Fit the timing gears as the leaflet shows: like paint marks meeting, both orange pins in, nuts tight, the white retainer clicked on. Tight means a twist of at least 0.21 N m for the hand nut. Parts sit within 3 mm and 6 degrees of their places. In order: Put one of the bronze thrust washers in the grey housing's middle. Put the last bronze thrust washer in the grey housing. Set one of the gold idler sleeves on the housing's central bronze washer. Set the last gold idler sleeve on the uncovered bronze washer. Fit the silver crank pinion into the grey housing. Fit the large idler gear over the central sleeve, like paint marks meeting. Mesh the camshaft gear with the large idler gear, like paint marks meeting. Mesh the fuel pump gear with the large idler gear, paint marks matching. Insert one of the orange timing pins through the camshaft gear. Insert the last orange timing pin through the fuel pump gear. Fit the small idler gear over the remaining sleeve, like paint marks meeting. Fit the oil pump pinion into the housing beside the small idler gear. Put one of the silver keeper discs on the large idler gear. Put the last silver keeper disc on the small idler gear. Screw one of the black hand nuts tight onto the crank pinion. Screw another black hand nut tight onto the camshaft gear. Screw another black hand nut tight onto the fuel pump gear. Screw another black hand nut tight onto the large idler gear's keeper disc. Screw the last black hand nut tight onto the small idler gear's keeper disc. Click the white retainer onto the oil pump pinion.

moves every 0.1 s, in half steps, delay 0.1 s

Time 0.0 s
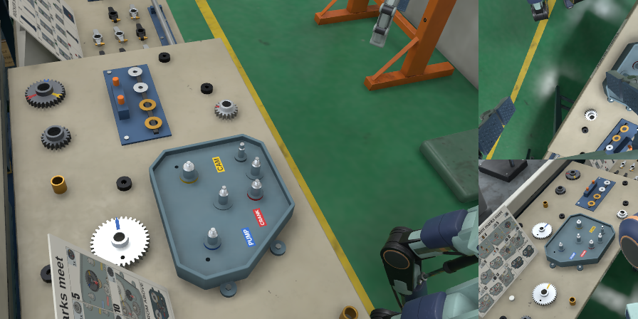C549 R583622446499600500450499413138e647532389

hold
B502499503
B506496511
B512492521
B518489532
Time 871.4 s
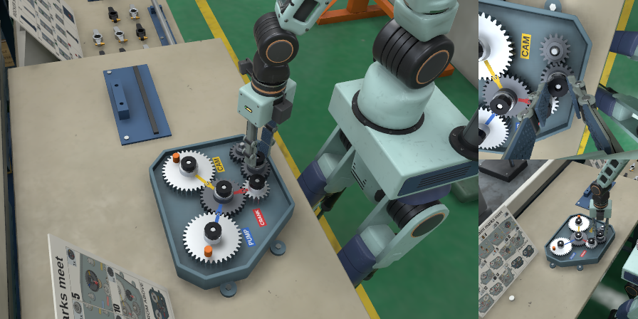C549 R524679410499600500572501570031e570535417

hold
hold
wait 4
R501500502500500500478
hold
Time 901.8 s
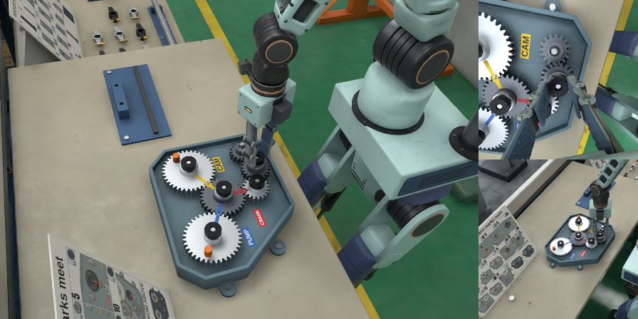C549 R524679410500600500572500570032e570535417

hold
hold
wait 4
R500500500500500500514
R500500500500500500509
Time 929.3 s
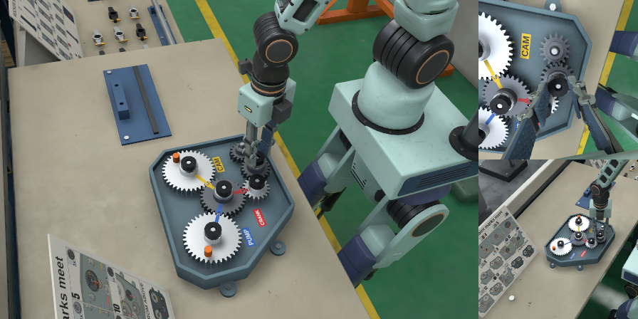C549 R524679410500600500572500570035e570535417

hold
hold
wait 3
R500500500500502500478
hold
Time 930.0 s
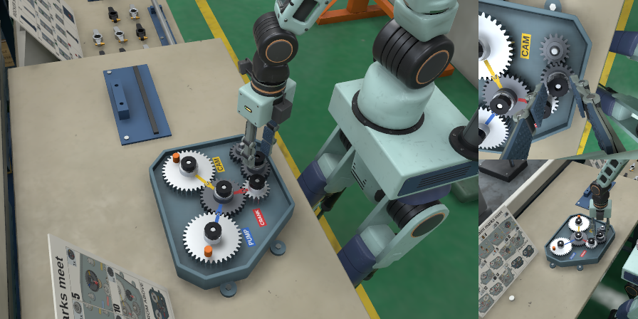C549 R524679410500600500572500570040e570535417

hold
hold
hold
hold
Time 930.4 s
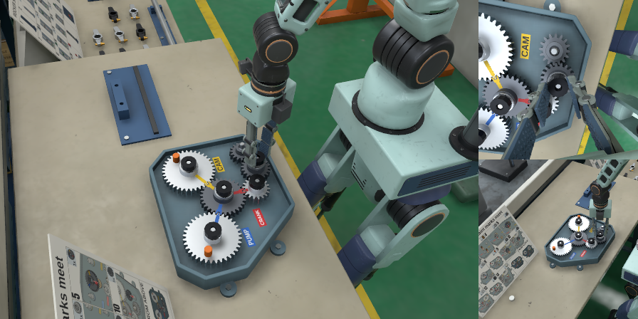C549 R524679410500600500572500569032e570535417

hold
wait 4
R500500500500498500514
R500500500500498500509
hold
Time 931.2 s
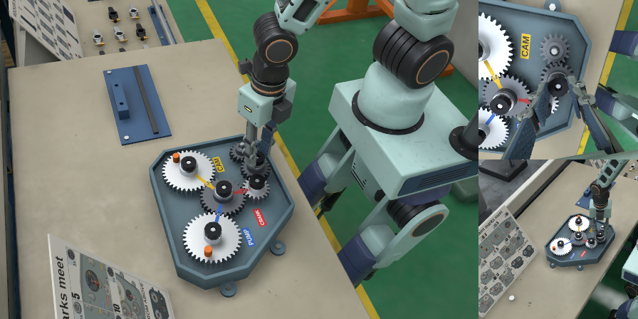C549 R524679410500600500572500570034e570535417

hold
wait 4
R500500500500500500478
hold
hold
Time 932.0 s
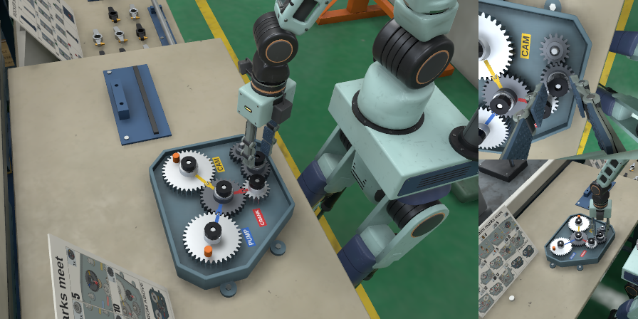C549 R524679410500600500572500570039e570535417

hold
hold
hold
hold
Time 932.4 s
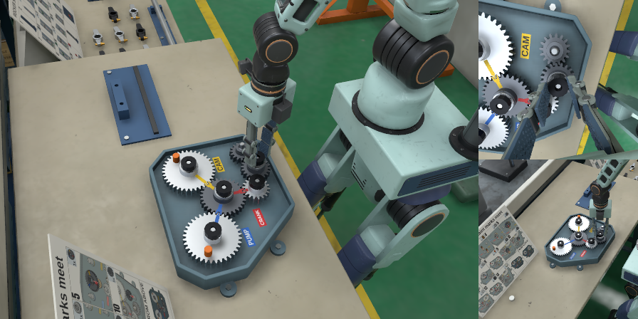C549 R524679410500600500572500570031e570535417

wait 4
R500500500500500500515
R500500500500500500509
hold
hold
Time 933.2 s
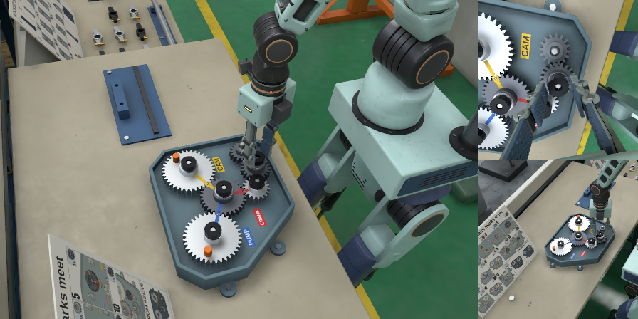C549 R524679410500600500572500570041e570535417

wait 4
R500500500500500500478
hold
hold
hold
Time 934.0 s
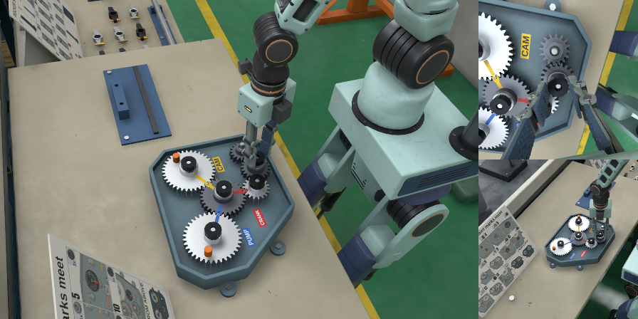C549 R524679410500600500572500570032e570535417

hold
hold
hold
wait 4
R500500500500500500514
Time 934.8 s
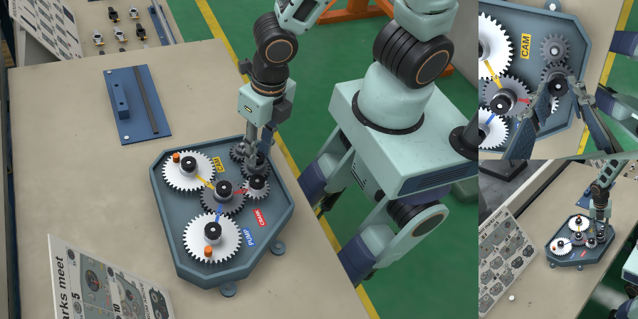C549 R524679410500600500572500570031e570535417

R500500500500500500509
hold
hold
hold
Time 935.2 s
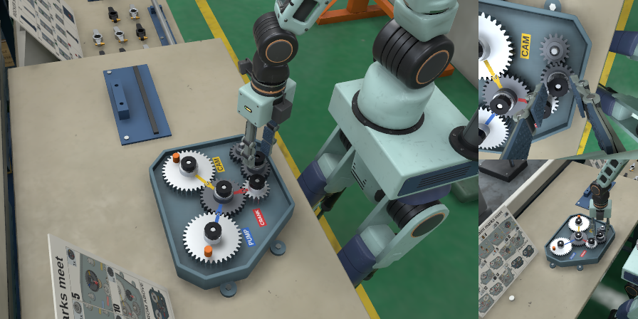C549 R524679410500600500572500570040e570535417

hold
hold
hold
R500500500500500500478
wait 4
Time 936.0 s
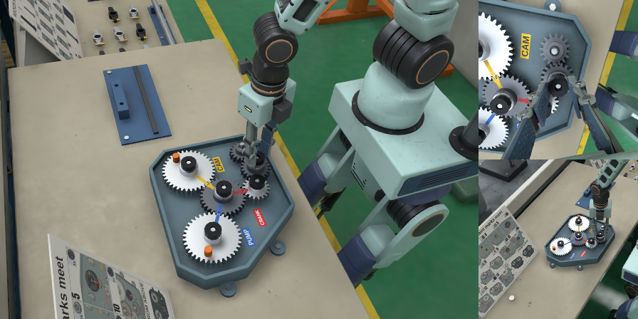C549 R524679410500600500572500570032e570535417

hold
hold
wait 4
R500500500500500500514
R500500500500500500509
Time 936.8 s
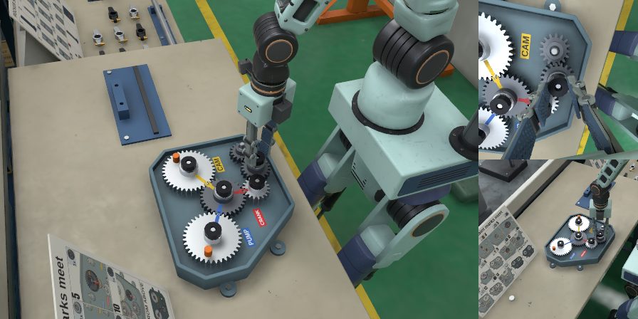C549 R524679410500600500572500570031e570535417

hold
hold
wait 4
R500500500500500500478
hold
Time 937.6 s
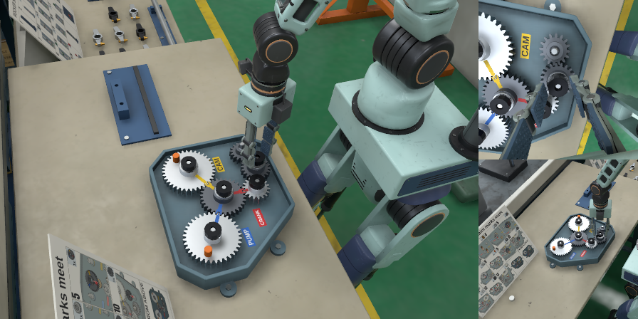C549 R524679410500600500572500570040e570535417

hold
hold
hold
hold
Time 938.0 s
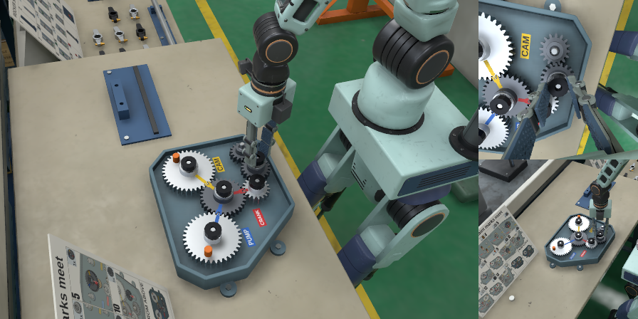C549 R524679410500600500572500570032e570535417

hold
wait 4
R500500500500500500514
R500500500500500500509
hold
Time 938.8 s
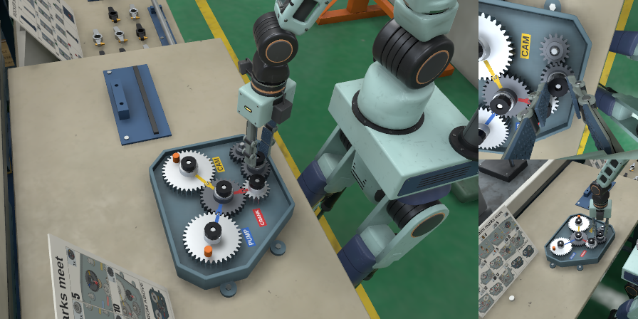C549 R524679410500600500572500570035e570535417

hold
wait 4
R500500500500500500478
hold
hold
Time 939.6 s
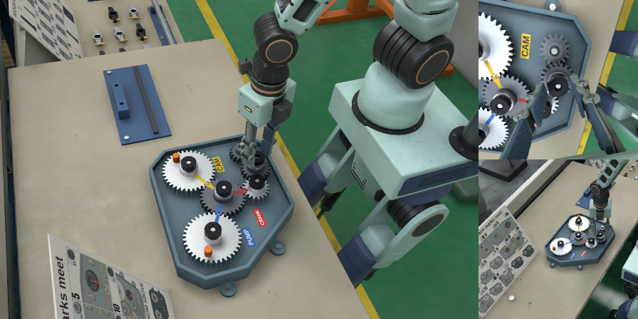C549 R524679410500600500572500570040e570535417

hold
hold
hold
hold
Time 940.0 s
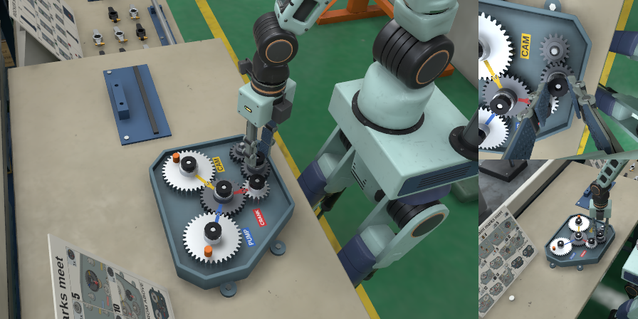C549 R524679410500600500572500570031e570535417

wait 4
R500500500500500500515
R500500500500500500509
hold
hold
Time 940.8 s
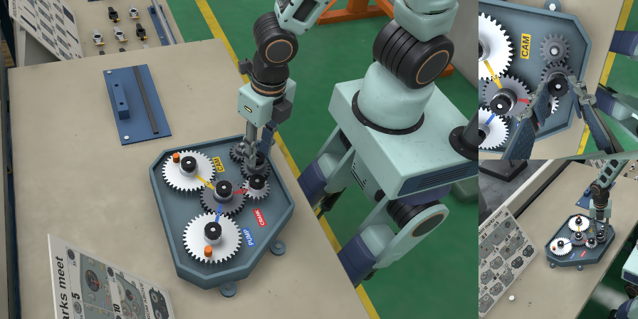C549 R524679410500600500572500570037e570535417

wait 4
R500500500500500500478
hold
hold
hold
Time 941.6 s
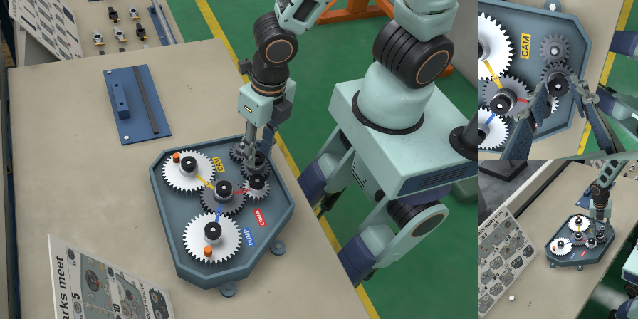C549 R524679410500600500572500570035e570535417

hold
hold
hold
hold
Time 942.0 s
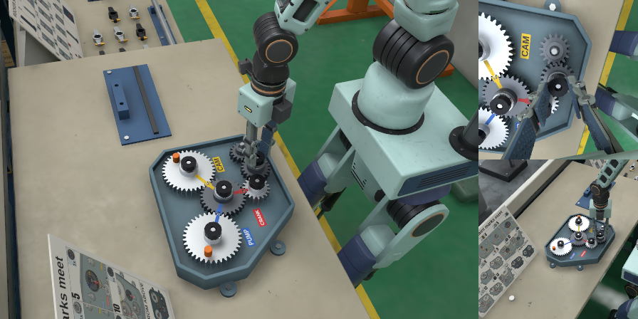C549 R524679410500600500572500570031e570535417

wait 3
R500500500500500500515
R500500500500500500509
hold
hold
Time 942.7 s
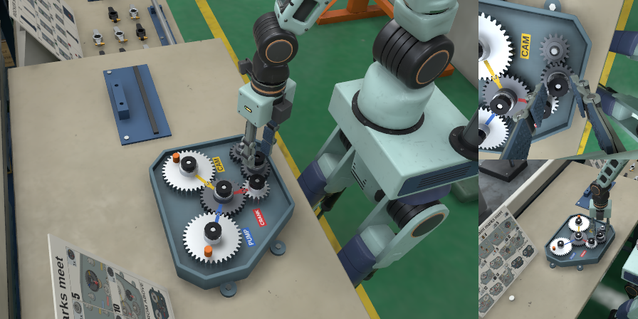C549 R524679410500600500572500570040e570535417

hold
hold
hold
hold
R500500500500500500478
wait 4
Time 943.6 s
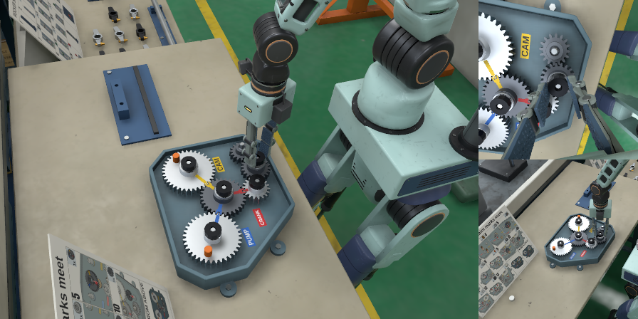C549 R524679410500600500572500570032e570535417

hold
hold
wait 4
R500500500500500500515
R500500500500500500509
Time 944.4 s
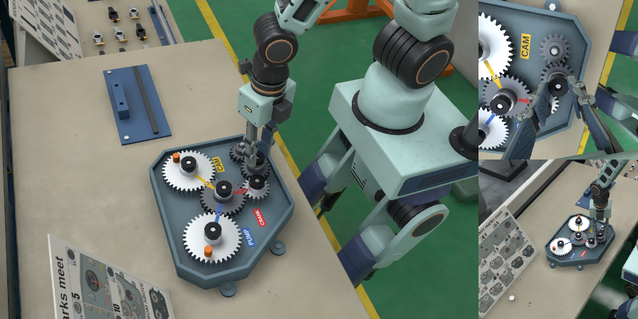C549 R524679410500600500572500570031e570535417

hold
hold
hold
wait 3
R500500500500500500478
